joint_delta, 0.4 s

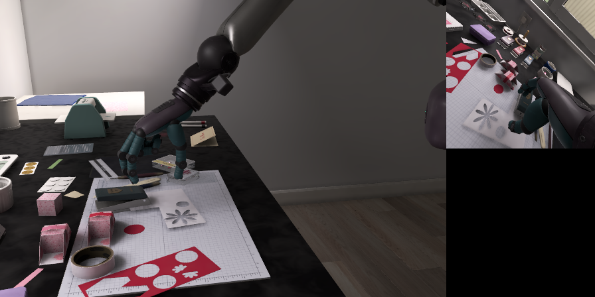R joints 5 60 40 94 -61 5 14, 549 306 76, 2 7 -100, 57 82 7, 66, tips 15 7 125, 24 87 125, 6 88 125, -10 40 66, -21 39 60. Torso joints 680. Camera 45 820 344, 55 -78 -30, -82 -57 0

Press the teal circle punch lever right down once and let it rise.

R440566498358508503498499t500500500i500500500m500499500r500500500l500500499
